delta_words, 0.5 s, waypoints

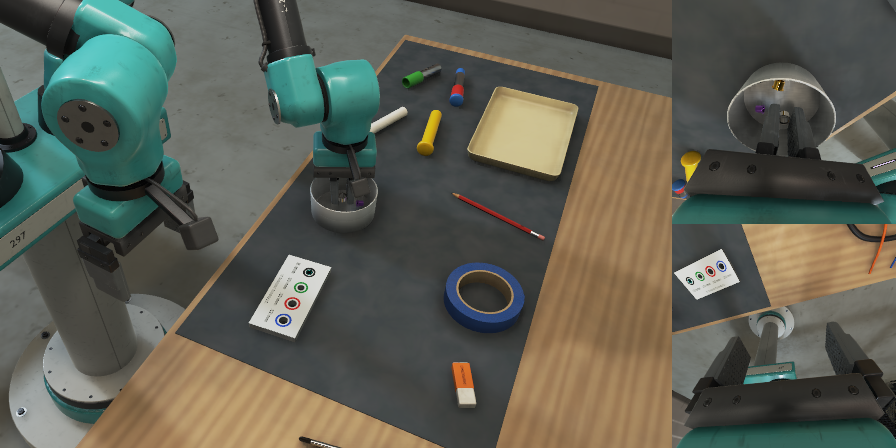R -186 490 455, 0 100 0, -49 0 -87, 94. L 30 677 772, 0 100 0, -100 0 -2, 14. Camera 723, 2 70 72, 100 -3 0

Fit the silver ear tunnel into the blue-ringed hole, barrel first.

R left 29 near 50 L left 26 up 35 near 72 cw 1 close 5
